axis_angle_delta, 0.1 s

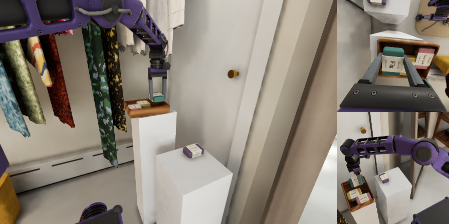R 557 425 862, 0 -1 -100, -100 0 0, 54. Camera 280 -227 1070, 43 82 -38, 89 -45 3

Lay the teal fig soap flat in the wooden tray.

position: 0.0 0.0 -0.8; rotation: 0.00 0.00 1.00 0.5; gripper: 4.5
